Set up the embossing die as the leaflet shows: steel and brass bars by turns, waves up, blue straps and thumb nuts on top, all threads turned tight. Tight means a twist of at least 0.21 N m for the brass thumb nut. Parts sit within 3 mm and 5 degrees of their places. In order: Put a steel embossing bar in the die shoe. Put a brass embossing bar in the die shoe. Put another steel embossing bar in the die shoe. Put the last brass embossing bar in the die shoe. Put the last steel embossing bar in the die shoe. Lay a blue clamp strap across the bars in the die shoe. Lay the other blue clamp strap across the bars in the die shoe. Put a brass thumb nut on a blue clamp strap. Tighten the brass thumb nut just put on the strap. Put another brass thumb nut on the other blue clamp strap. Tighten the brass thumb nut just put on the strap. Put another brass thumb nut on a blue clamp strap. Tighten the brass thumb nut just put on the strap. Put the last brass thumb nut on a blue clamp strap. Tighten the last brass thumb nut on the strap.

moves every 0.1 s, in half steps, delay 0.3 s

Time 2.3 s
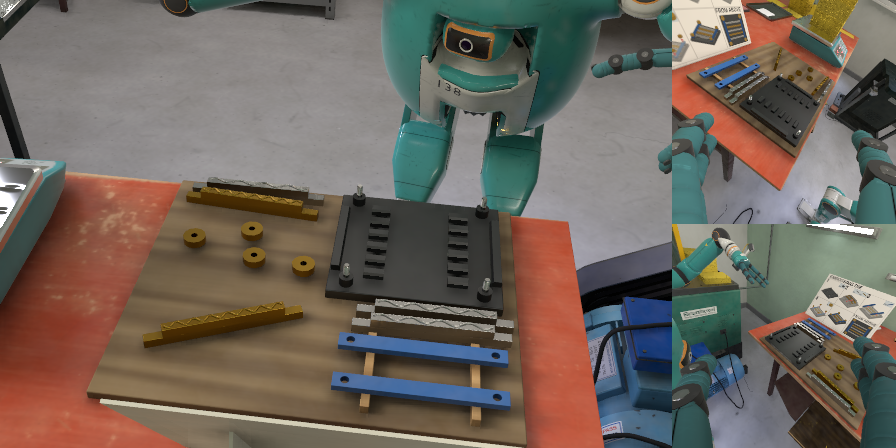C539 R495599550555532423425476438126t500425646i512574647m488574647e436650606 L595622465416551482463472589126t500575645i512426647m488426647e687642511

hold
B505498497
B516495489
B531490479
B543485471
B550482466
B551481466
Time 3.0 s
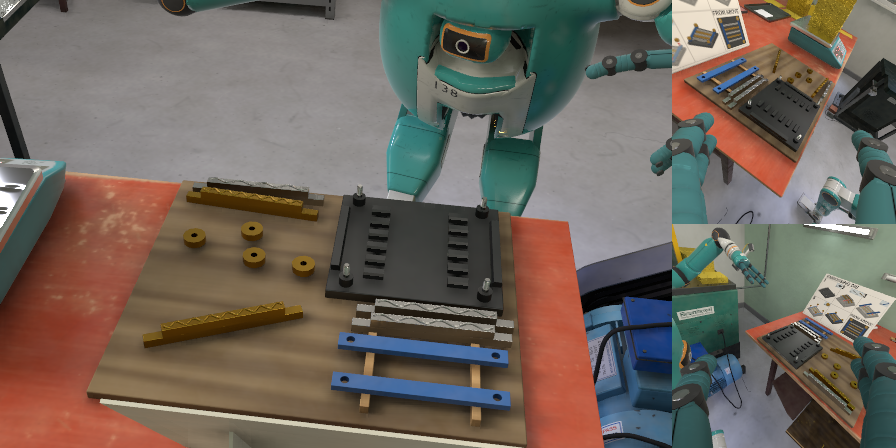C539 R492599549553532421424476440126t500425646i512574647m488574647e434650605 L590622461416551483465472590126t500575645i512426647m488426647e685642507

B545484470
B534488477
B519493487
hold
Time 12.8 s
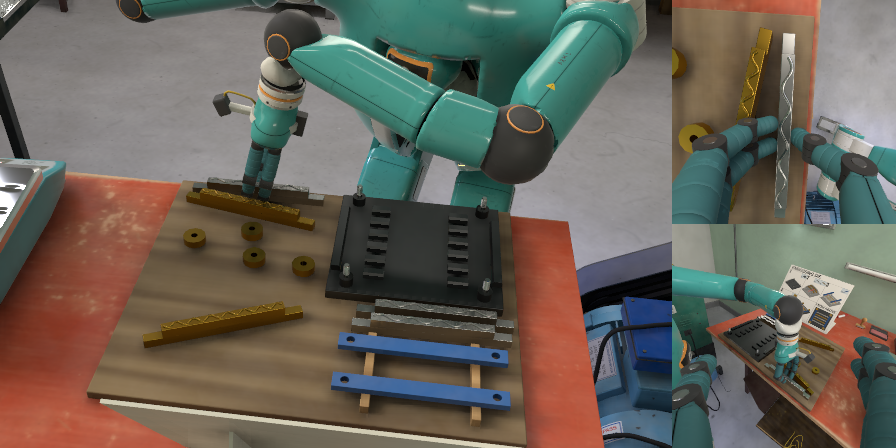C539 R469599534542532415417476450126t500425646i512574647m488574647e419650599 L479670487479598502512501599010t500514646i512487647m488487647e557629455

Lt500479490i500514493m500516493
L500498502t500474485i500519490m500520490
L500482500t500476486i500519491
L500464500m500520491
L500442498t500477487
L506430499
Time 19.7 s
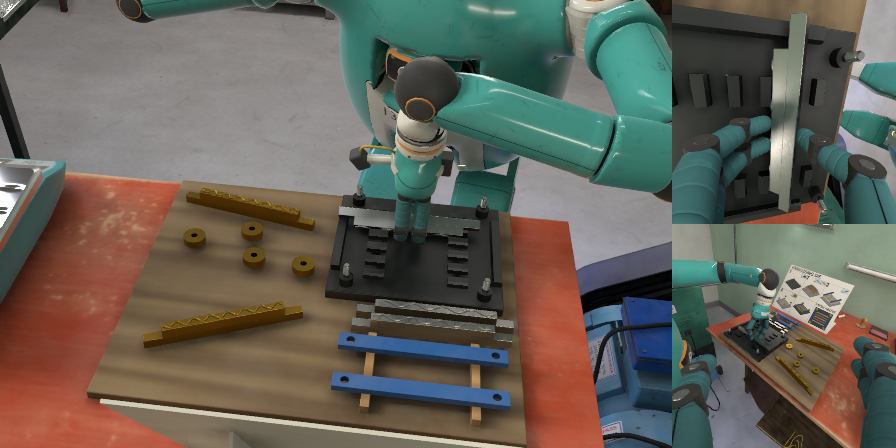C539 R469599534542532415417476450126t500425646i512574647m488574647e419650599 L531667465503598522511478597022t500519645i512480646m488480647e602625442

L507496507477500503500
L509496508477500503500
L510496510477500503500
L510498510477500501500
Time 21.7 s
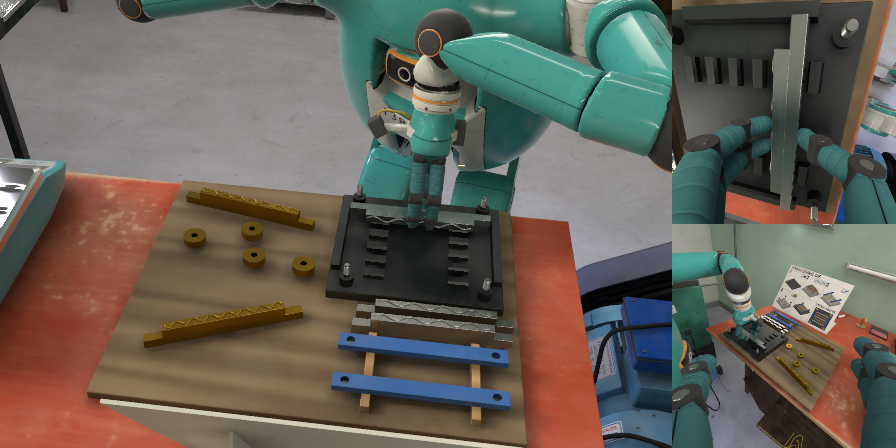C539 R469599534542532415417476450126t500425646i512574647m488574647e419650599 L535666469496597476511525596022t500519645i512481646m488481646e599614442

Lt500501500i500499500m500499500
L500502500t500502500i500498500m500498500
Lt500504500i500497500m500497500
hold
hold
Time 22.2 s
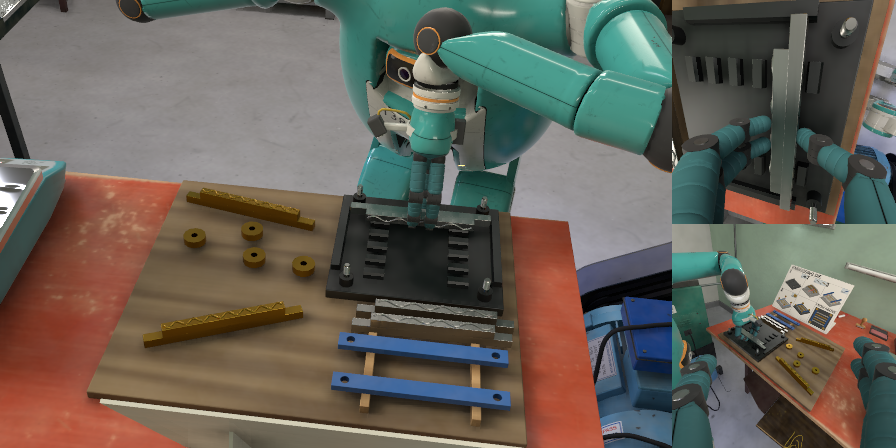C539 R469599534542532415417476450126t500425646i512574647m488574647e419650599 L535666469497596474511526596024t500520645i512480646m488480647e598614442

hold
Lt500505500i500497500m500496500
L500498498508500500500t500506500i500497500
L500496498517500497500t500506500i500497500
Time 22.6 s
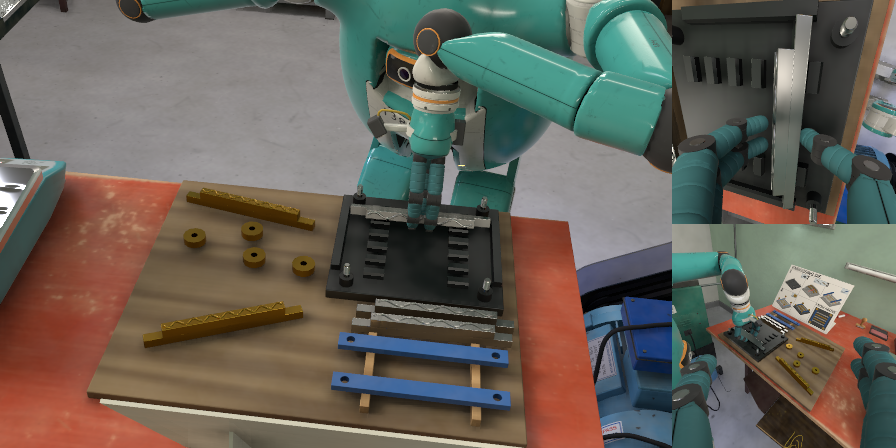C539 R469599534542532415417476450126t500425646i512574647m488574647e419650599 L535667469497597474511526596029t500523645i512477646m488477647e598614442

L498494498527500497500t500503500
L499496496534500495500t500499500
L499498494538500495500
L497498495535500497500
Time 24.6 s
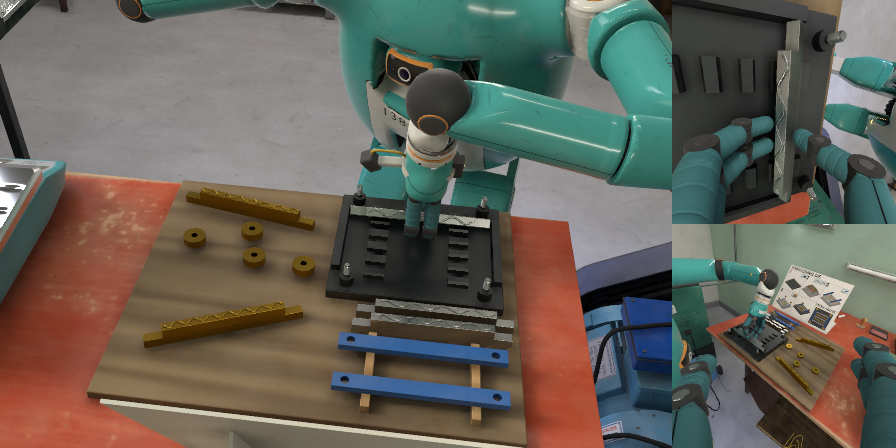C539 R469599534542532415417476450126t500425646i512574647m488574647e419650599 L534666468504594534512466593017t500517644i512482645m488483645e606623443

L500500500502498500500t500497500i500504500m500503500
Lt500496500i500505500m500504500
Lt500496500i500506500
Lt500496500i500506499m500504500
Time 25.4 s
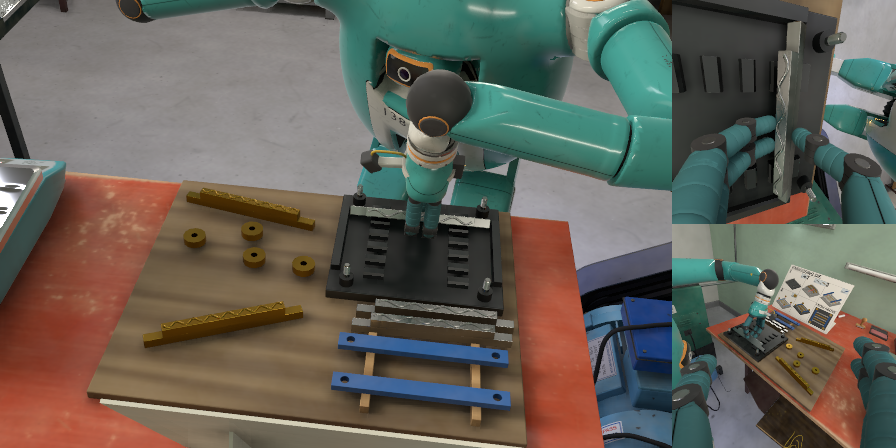C539 R469599534542532415417476450126t500425646i512574647m488574647e419650599 L534666468504594534511465593014t500516645i512485647m488484646e606623443

Lt500490495i500512496m500511496
Lt500487494i500514495m500513495
L502500500498500502500i500512495m500511496
L502498502489500502500t500487495i500511496
L501496504481500502500t500487494
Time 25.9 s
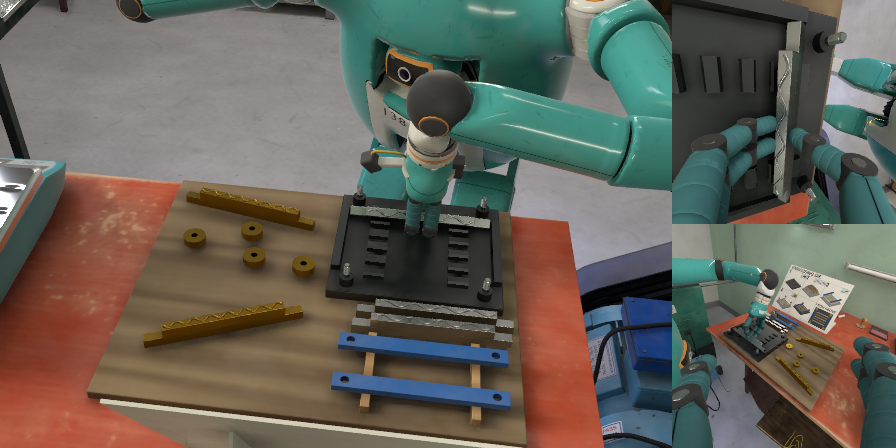C539 R469599534542532415417476450126t500425646i512574647m488574647e419650599 L534666468504594535511465593010t500513645i512486646m488486646e606623443

L501496506475500503500e498474500
L501494506471500504500
L500494508469500504500
L500496508469500504500
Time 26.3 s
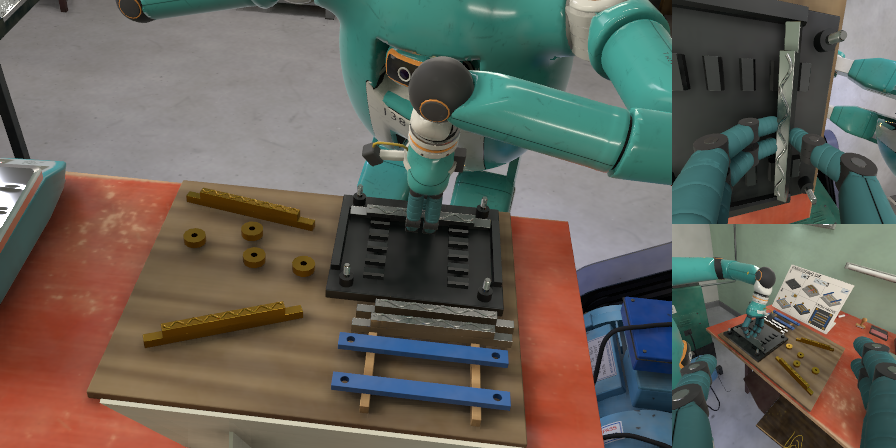C539 R469599534542532415417476450126t500425646i512574647m488574647e419650599 L535666469502597525511475596008t500513645i512488646m488488645e606622443

L501496506471500504500
L501494504477500503500
L502496502487500502500
L500498500
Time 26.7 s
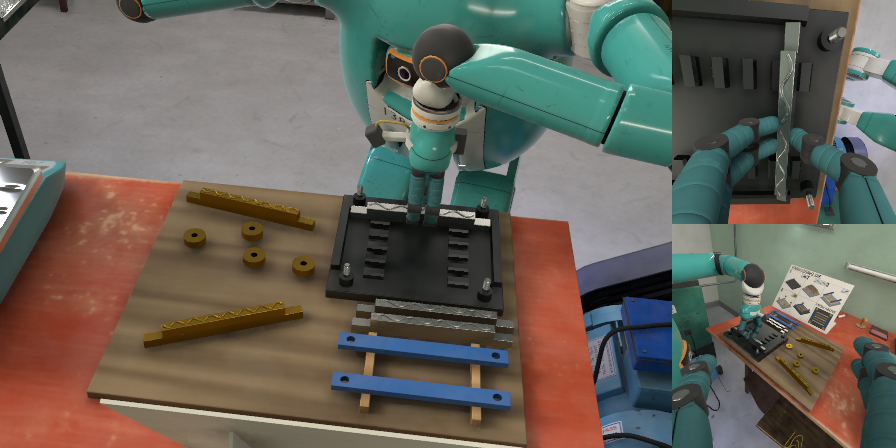C539 R469599534542532415417476450126t500425646i512574647m488574647e419650599 L535665470499600502512498599008t500513645i512488646m488488645e605617442

hold
hold
L500498502492500500500
L499498506483500503500
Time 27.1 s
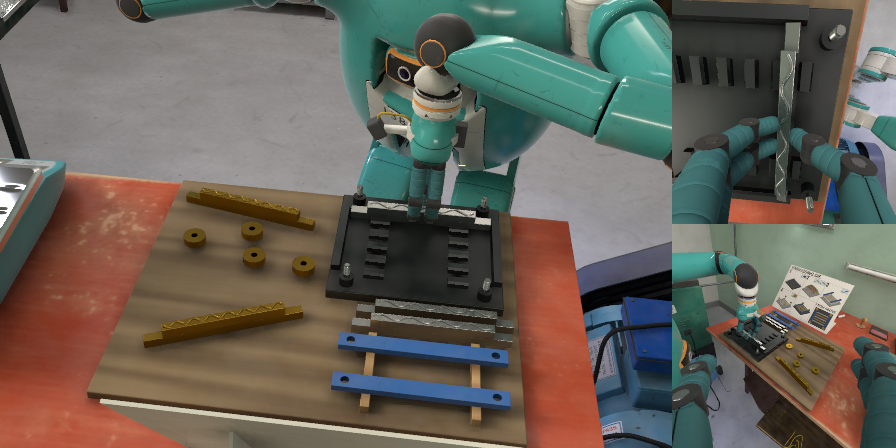C539 R469599534542532415417476450126t500425646i512574647m488574647e419650599 L535665470498600494512507599008t500513645i512488646m488488645e603615442

L499500506481500502500
L501502504485500501500
L501502504492500500500
L500500502496500501500
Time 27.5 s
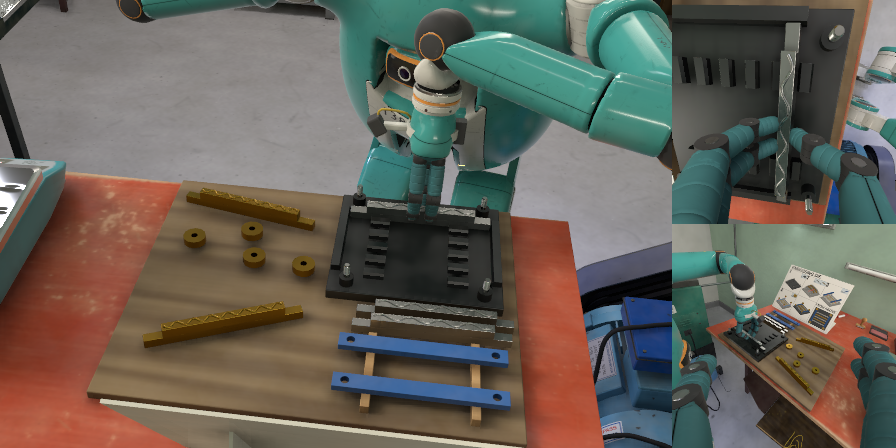C539 R469599534542532415417476450126t500425646i512574647m488574647e419650599 L535665471497599486512515598008t500513645i512488646m488488645e602614442

hold
hold
Lt500490496i500507498m500506498
Lt500497498i500502499m500502499
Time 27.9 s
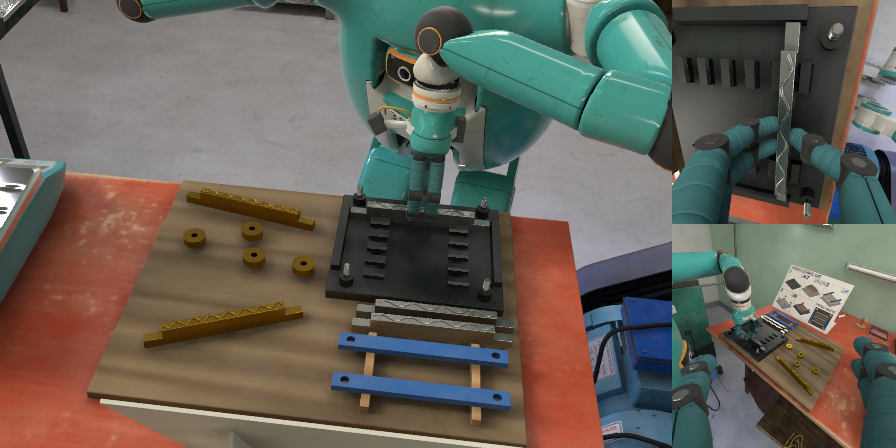C539 R469599534542532415417476450126t500425646i512574647m488574647e419650599 L535666471497598480511520597007t500513645i512488646m488488645e599614442

Lt500501500i500499500m500499500
Lt500502500i500498500m500498500
Lt500502500i500498500m500498500
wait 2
Lt500502500i500498500m500499500
L500498500i500498500m500498500
L500486500i500498500
L500472500t500503501i500497501m500496501
L495460495500498500500i500497500
L486458487502496502500
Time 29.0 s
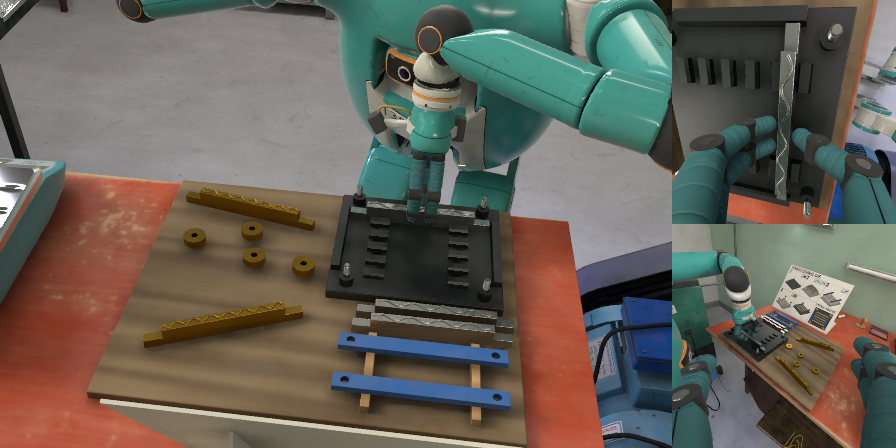C539 R469599534542532415417476450126t500425646i512574647m488574647e419650599 L535665471497598480512520597015t500517645i512484646m488485646e599614442

L469472473503494505500
L449490459507490507500t500501500
L426498442507486514500
L413500429509484518500e473510501
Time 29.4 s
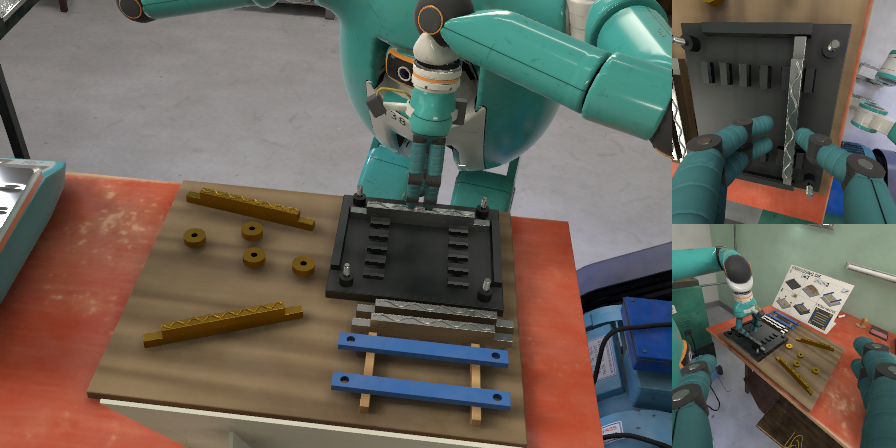C539 R469599534542532415417476450126t500425646i512574647m488574647e419650599 L533657470496598480510520597021t500519646i512482647m488481647e599609443

L406502421509484518500
L401502416508484520500
L400502418508482522500
L400502418506482522500
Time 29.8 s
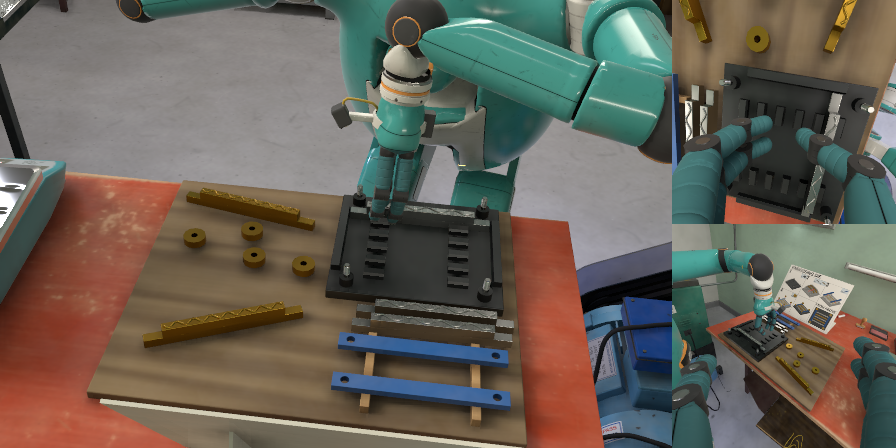C539 R469599534542532415417476450126t500425646i512574647m488574647e419650599 L518656458489598485499515599022t500520646i512481646m488481647e595611443

L400508418504484521500
L402512421504484521500
L414516429502486519500
L430516443501488516500
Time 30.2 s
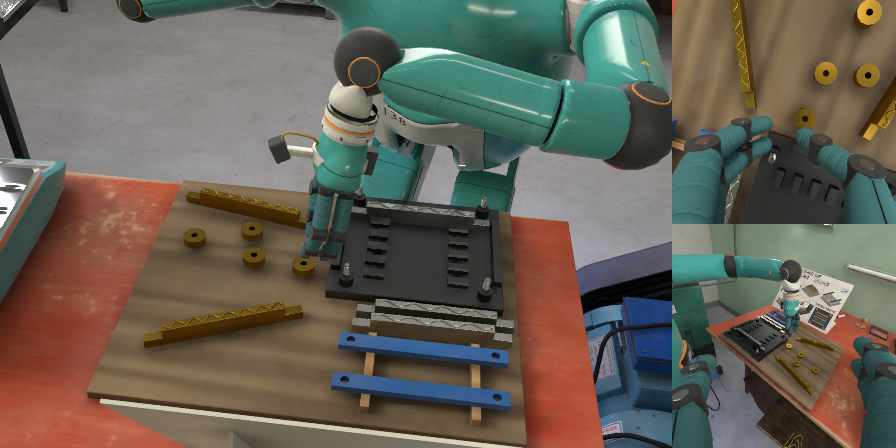C539 R469599534542532415417476450126t500425646i512574647m488574647e419650599 L497656440477597490485507599022t500520646i512481646m488481647e584615444

L451512461500492512500
L470508477500496508500
L486504489
hold
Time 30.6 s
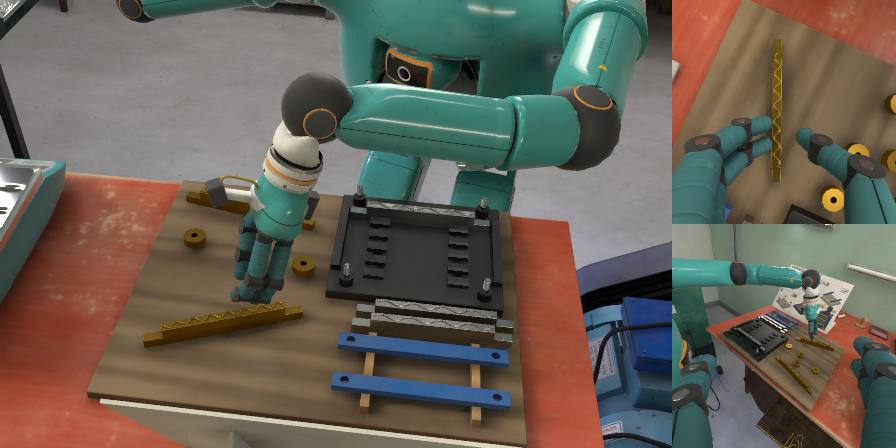C539 R469599534542532415417476450126t500425646i512574647m488574647e419650599 L478660425466593490474501597022t500520646i512481646m488481647e570618447

hold
hold
L502514502498498502500
L502528502
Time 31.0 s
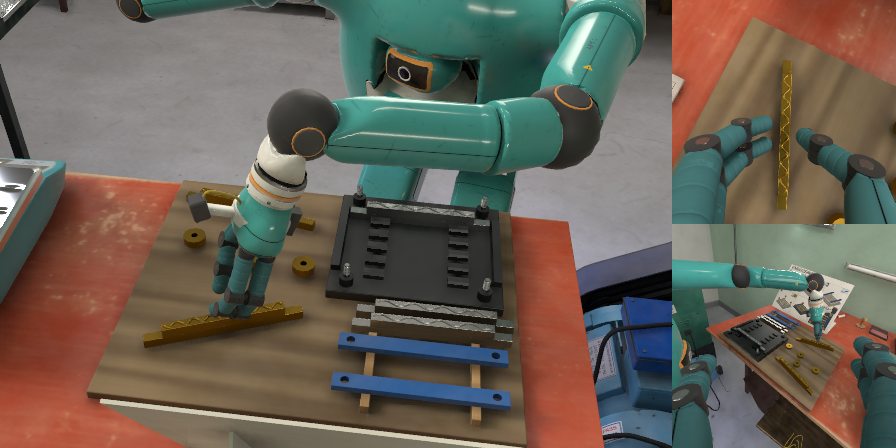C539 R469599534542532415417476450126t500425646i512574647m488574647e419650599 L474661422463592490472500596022t500520646i512481646m488481647e567619449

L502534502
L500532502
L500528500
L500520500
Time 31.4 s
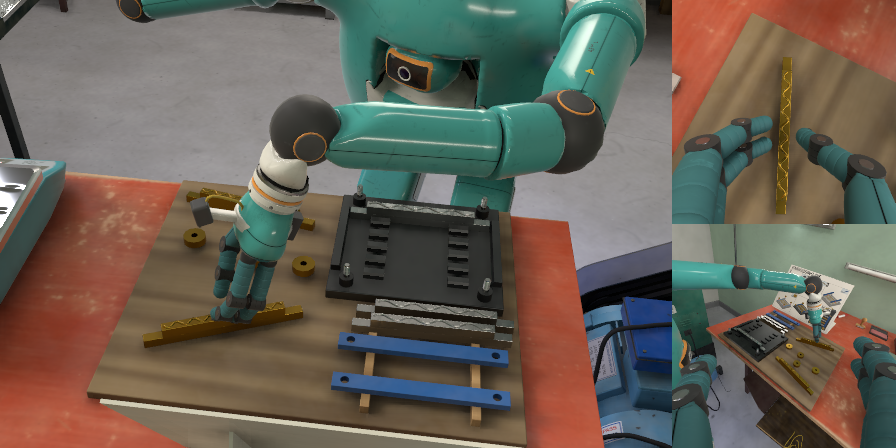C539 R469599534542532415417476450126t500425646i512574647m488574647e419650599 L474664422462592488471501596022t500520646i512481646m488481647e568621448

L500510500
L500504500
hold
hold
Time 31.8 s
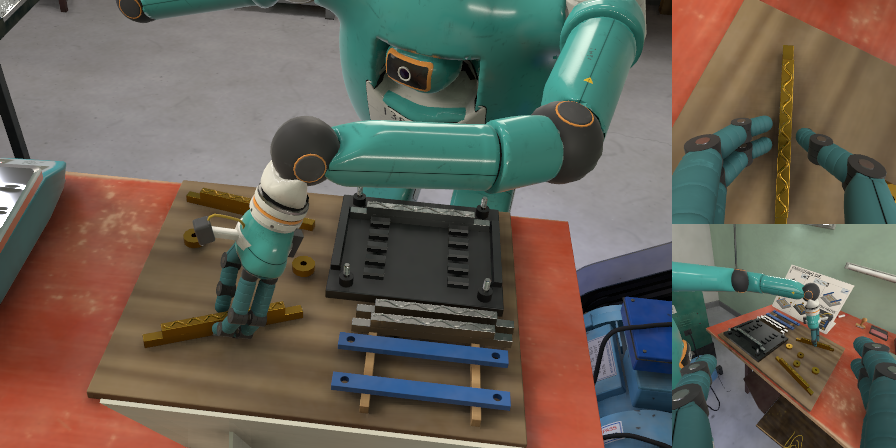C539 R469599534542532415417476450126t500425646i512574647m488574647e419650599 L474669422462592488471501596022t500520646i512481646m488481647e568624448

Lt500495500i500504500m500504500
Lm500505500
Lt500495500i500505500m500505500
Lt500495500i500505500m500505500
Lt500495500i500505500m500505500
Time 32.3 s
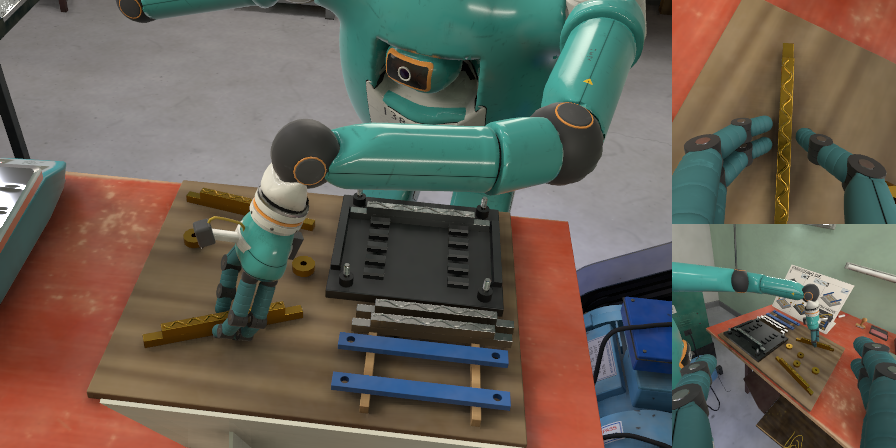C539 R469599534542532415417476450126t500425646i512574647m488574647e419650599 L474670422462592488471501596021t500519646i512481646m488481647e568624448

Lt500499500i500505500m500505500
Lt500498499i500501500m500501499
Lt500489495i500507497m500508496
Lt500479489i500514493m500514493
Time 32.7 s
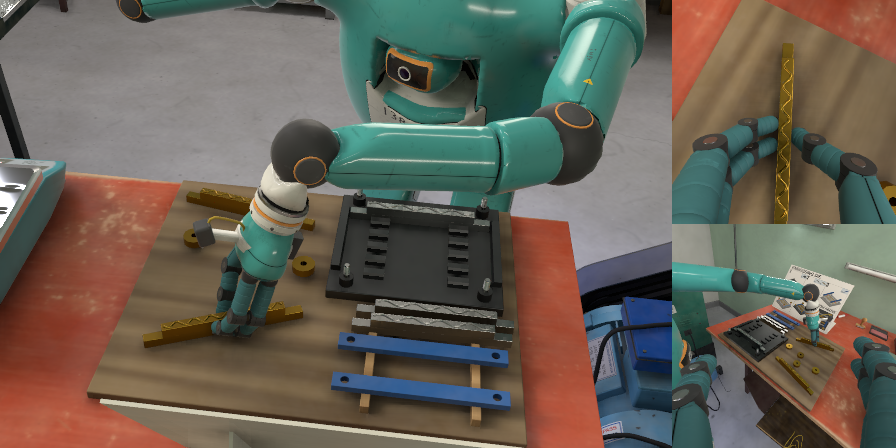C539 R469599534542532415417476450126t500425646i512574647m488574647e419650599 L474670422462592488471501596010t500514646i512487647m488487647e568624448

Lt500473485i500519491m500520491
L500496500
L500482500m500519491
L500462500i500519491
L502440500
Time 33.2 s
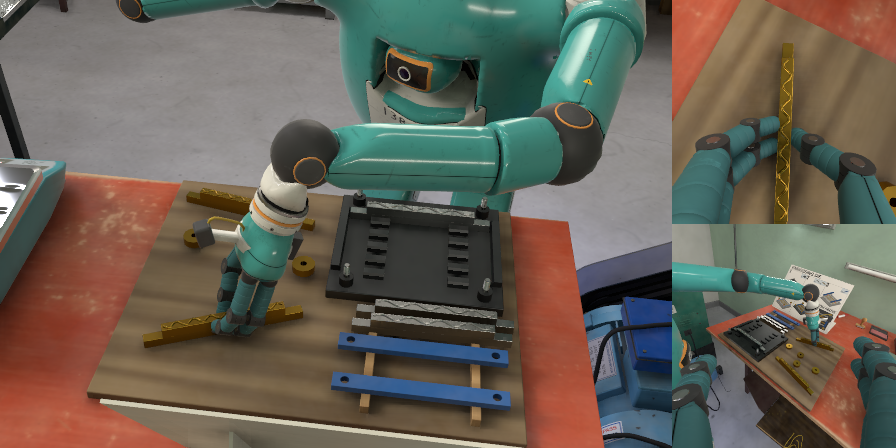C539 R469599534542532415417476450126t500425646i512574647m488574647e419650599 L474670422462592488471501596006t500512645i512489646m488489646e568624448

L505428503
L518438512500504500500
L532456523500506500500
L552476537500510500500
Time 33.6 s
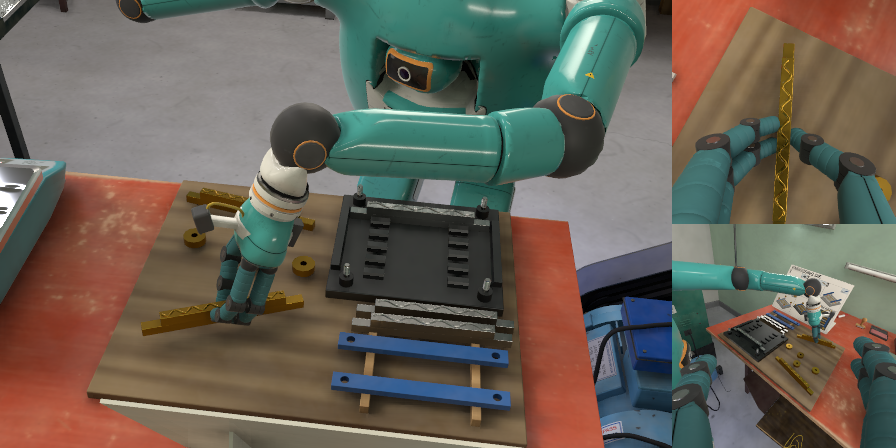C539 R469599534542532415417476450126t500425646i512574647m488574647e419650599 L474663422462592488471501596006t500512645i512489646m488489646e568620448

L568490547500514500500
L582498556502516500500
L588498561502516498500
L591498562500518498500
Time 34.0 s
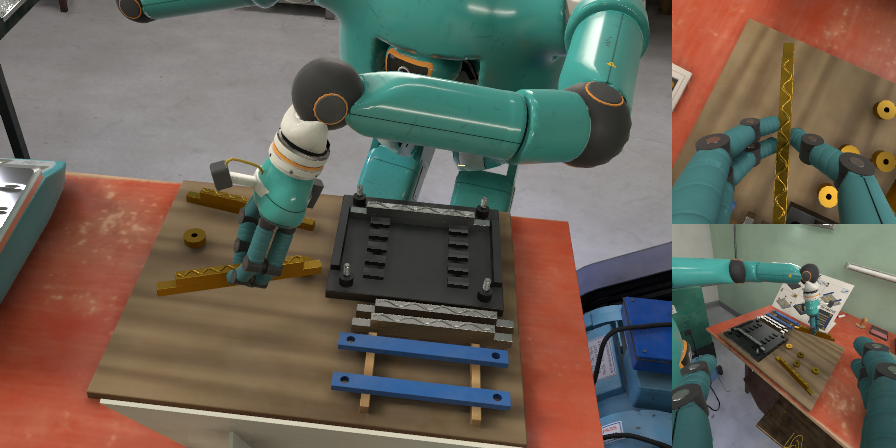C539 R469599534542532415417476450126t500425646i512574647m488574647e419650599 L481653427462592490476501597006t500512645i512489646m488489646e576616446

L591498564500518500500
L591500564502518500500
L590500561502518498500
L590504561502518498500
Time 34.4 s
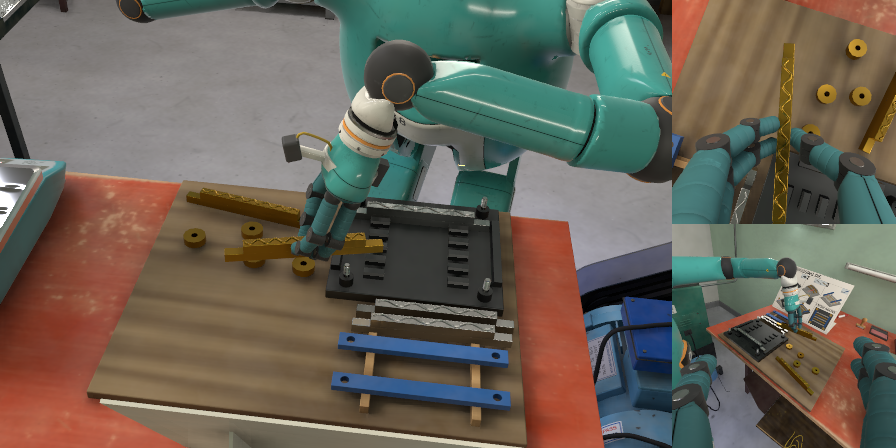C539 R469599534542532415417476450126t500425646i512574647m488574647e419650599 L500653440461592494488501599006t500512645i512489646m488489646e595618442

L586508560502518498500
L577512555502516498500
L564512546502512498500
L545510532500508498500
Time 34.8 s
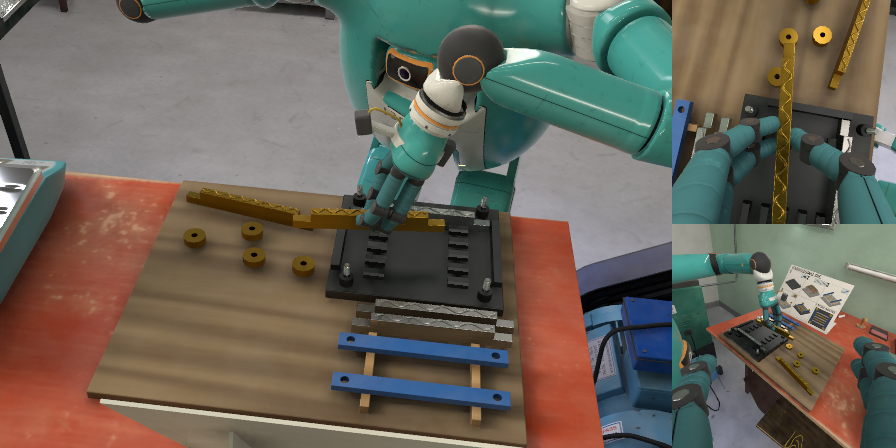C539 R469599534542532415417476450126t500425646i512574647m488574647e419650599 L519654453460592499501501600006t500512645i512489646m488489646e614619444

L525506517500506500500
L511502506
hold
Lt500476487
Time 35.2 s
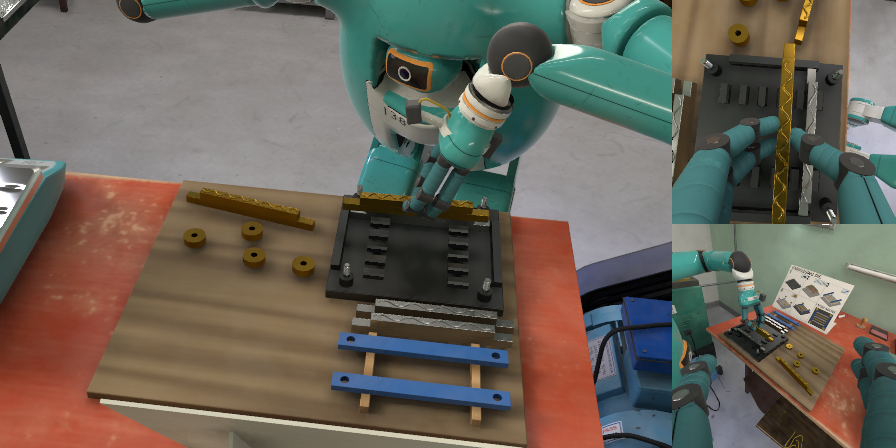C539 R469599534542532415417476450126t500425646i512574647m488574647e419650599 L533657463461592503510501599006t500512645i512489646m488489646e628619447

hold
L500498500e502492500
L500506500
L502516500500500502500
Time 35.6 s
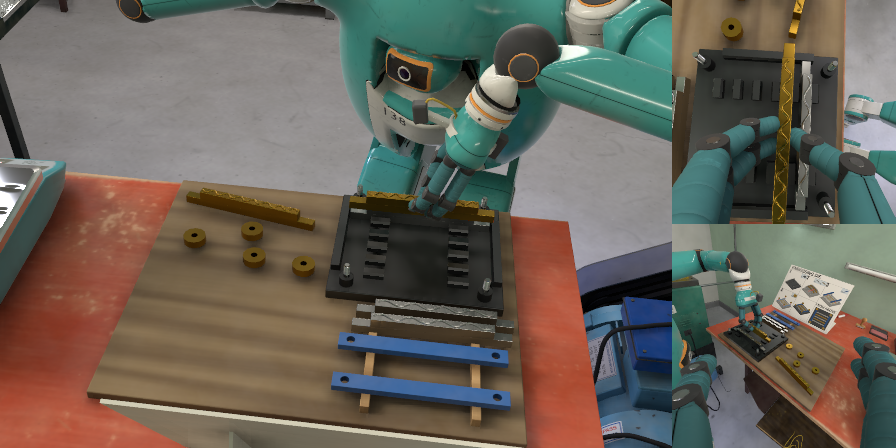C539 R469599534542532415417476450126t500425646i512574647m488574647e419650599 L535657464461592504511500599006t500512645i512489646m488489646e629619448

L502520500
L502520500500498502500
L500520500
L502520500
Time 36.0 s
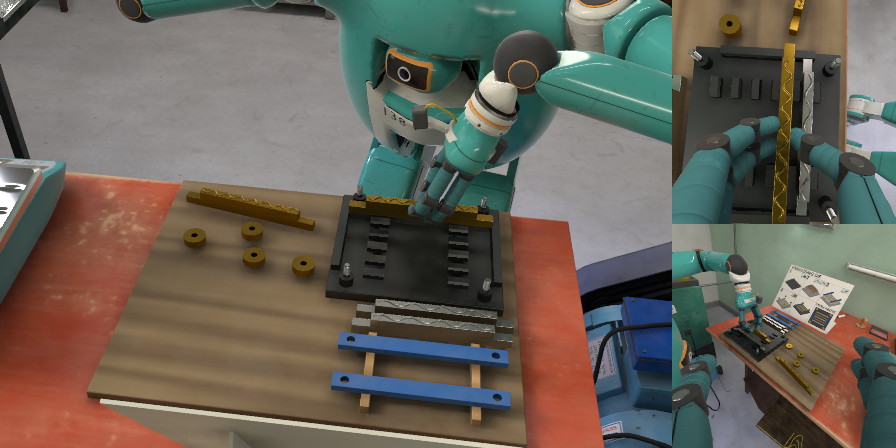C539 R469599534542532415417476450126t500425646i512574647m488574647e419650599 L535660464460592504511501599006t500512645i512489646m488489646e630619448

L500514500
L500510502
Li500520490
hold
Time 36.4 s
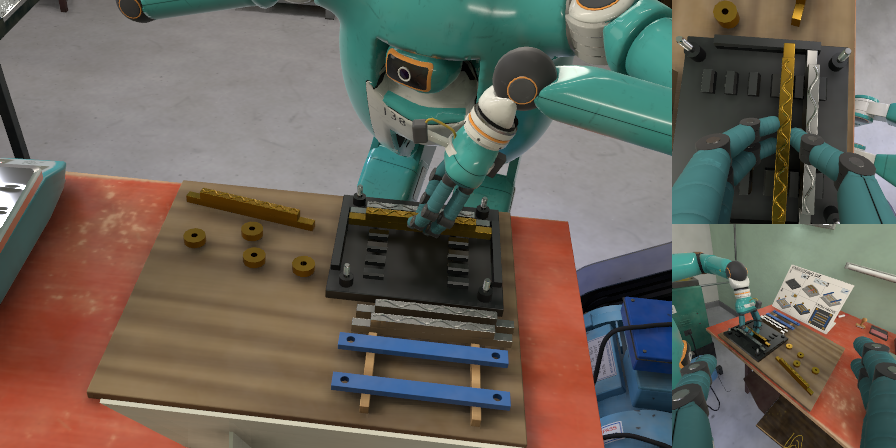C539 R469599534542532415417476450126t500425646i512574647m488574647e419650599 L535665464460592503511501599006t500512645i512489646m488489646e631622449

hold
L500498500
hold
hold
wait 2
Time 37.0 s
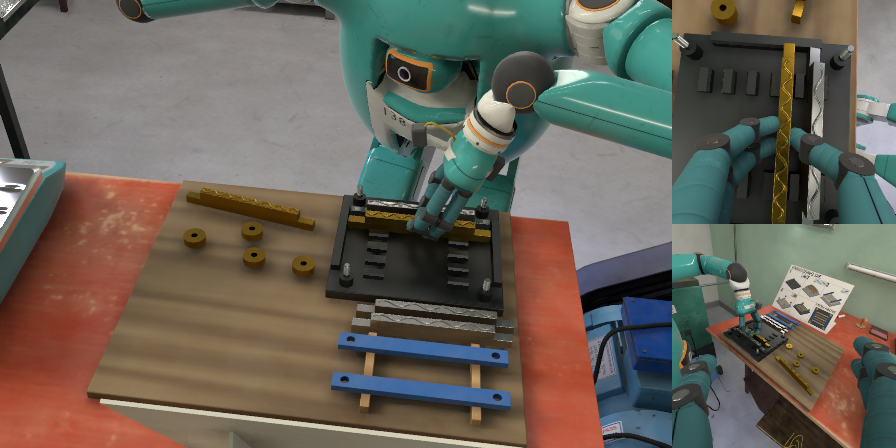C539 R469599534542532415417476450126t500425646i512574647m488574647e419650599 L535666464460592504511501599006t500511645i512489646m488489646e631623449

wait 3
L500500500t500483492i500515493m500514494
Lt500495498i500504498m500504498
Lt500501500i500499500m500499500
Lt500502500i500498500m500498500
Lt500502500
hold
L500498502
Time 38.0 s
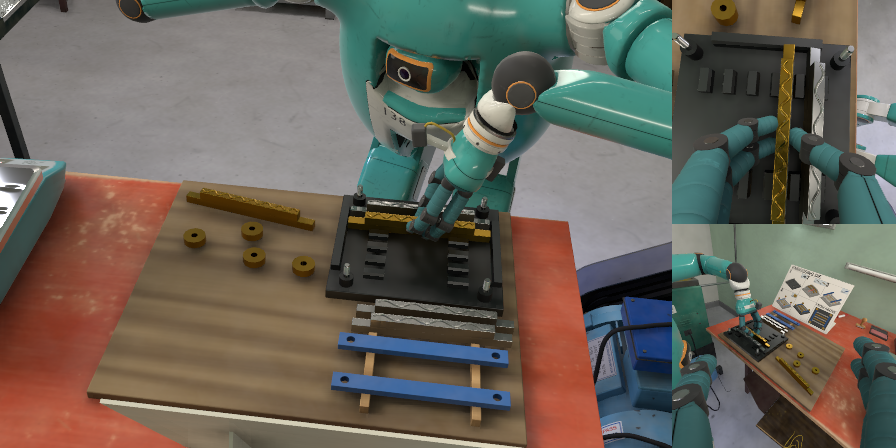C539 R469599534542532415417476450126t500425646i512574647m488574647e419650599 L535666464460592504511501599009t500512645i512486647m488487647e631623449

L500484502
L502468500t500506500i500496500m500496500
L503454495500502500500t500516500i500487500m500487500
L505450485496506497500t500520500i500483500m500483500
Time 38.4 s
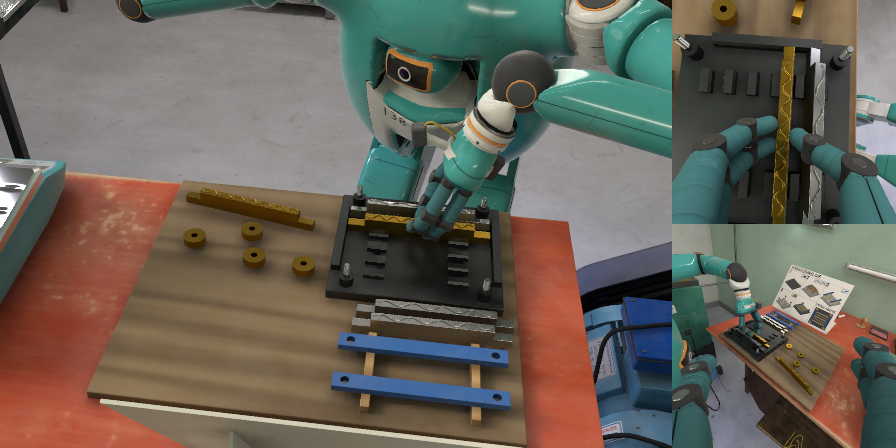C539 R469599534542532415417476450126t500425646i512574647m488574647e419650599 L535665464460592504511501599011t500513645i512486647m488486647e631623449

L511464466491514492500t500514500
L520482443486522487500t500506500
L531494417479530483500
L539500398471538480500
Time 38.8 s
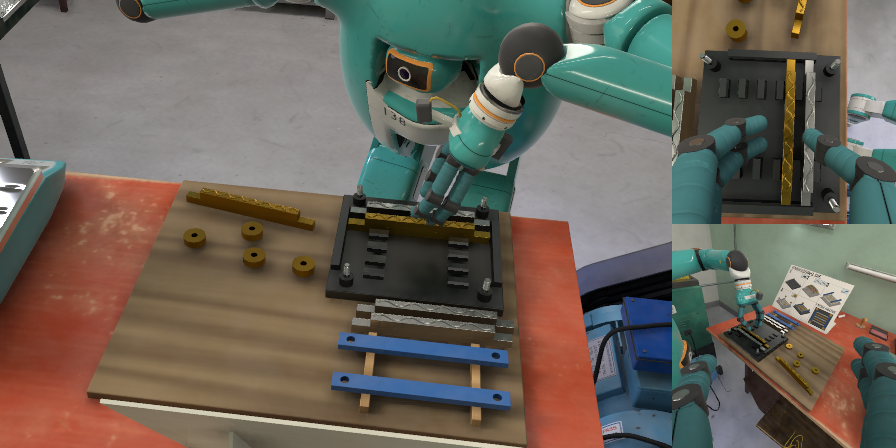C539 R469599534542532415417476450126t500425646i512574647m488574647e419650599 L536655462461592503514503599039t500530645i512473647m488474647e631618449

L543504388465546481500
L543508388462548484500
L539512402466542489500e524496511
L533514421471536494500e528494514
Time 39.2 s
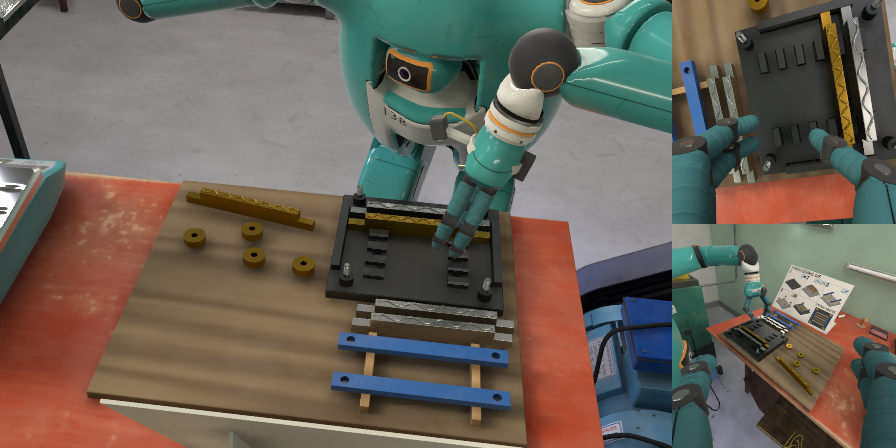C539 R469599534542532415417476450126t500425646i512574647m488574647e419650599 L543654442473596495539516591047t500533645i512468647m488469647e631615449

L521514447480526498500
L513510466488514498500
L505506485494506499500
hold
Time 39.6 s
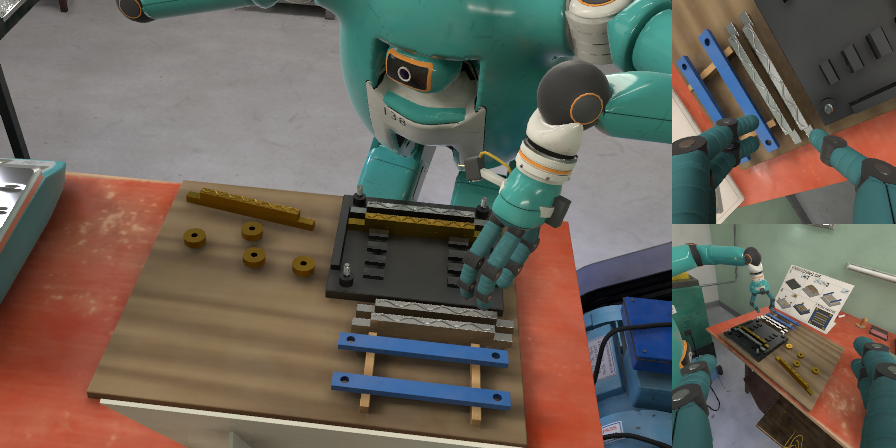C539 R469599534542532415417476450126t500425646i512574647m488574647e419650599 L551657422477595480565531569047t500533645i512468647m488469647e636615451

hold
L500502500
L500512500
L500522502
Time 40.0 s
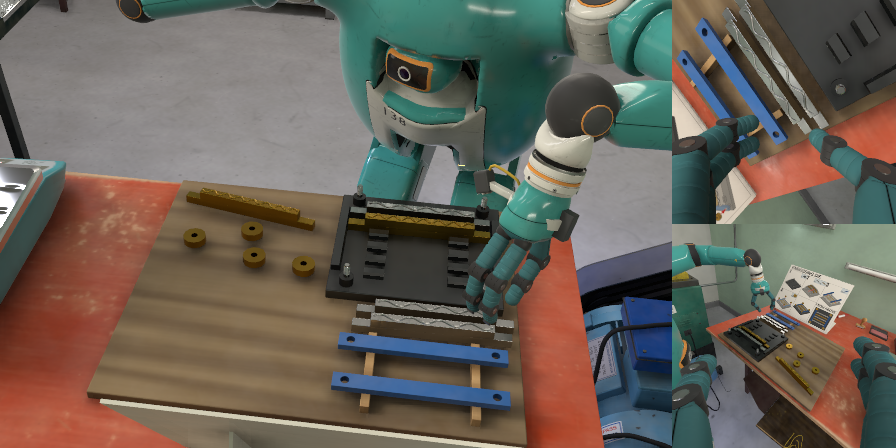C539 R469599534542532415417476450126t500425646i512574647m488574647e419650599 L552658419476595478569533565047t500533645i512468647m488469647e637615452

L500526502
L500526500
L500524500
L500518500
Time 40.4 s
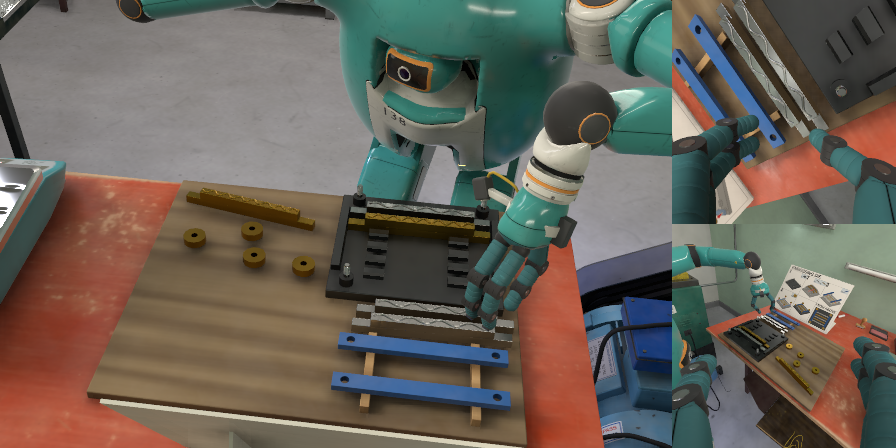C539 R469599534542532415417476450126t500425646i512574647m488574647e419650599 L552661419476595478569533565047t500533645i512468647m488469647e638616452

L496510501
L491502502
L485500501
L481500502
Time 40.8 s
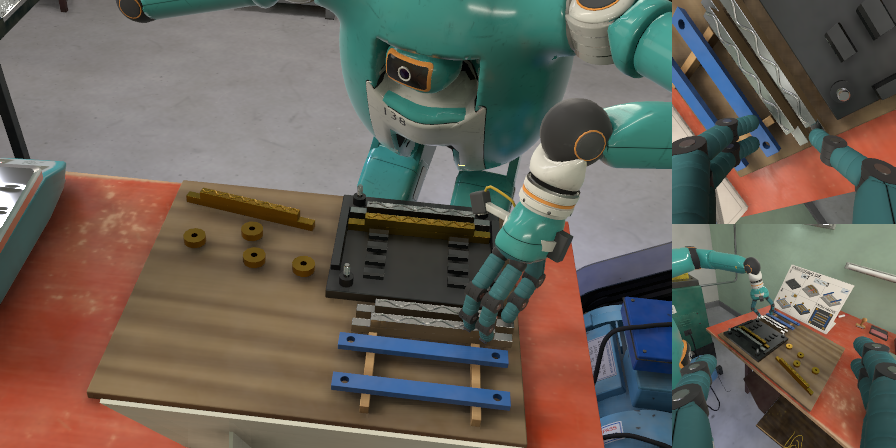C539 R469599534542532415417476450126t500425646i512574647m488574647e419650599 L552666419476595478569533565047t500533645i512468647m488469647e638618452

L473500505
L464500505
L456500505
L450500506
